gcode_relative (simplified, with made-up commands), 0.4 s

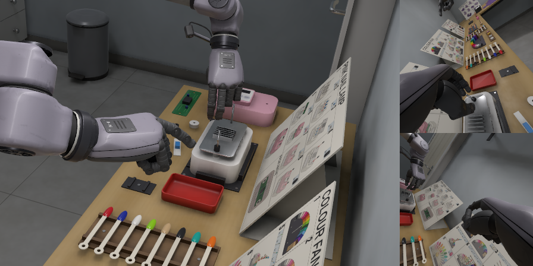R 329 -200 293, 35 33 -88, 64 60 48, 0, tips 32 78 95, 26 110 122, 5 41 64, -11 37 59, -27 36 54. L 302 238 160, 0 0 -100, -34 94 0, 24, tips 15 -27 124, 22 -66 125, 5 -66 125, -11 -40 66, -27 -38 60. Base. Camera 535 -800 759, -20 82 -53, 95 30 10

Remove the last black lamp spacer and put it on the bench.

T2 G91 G1 X19.3 Y-19.8 Z-8.8 A-0.2 B0.1 C-4.1 S24.5
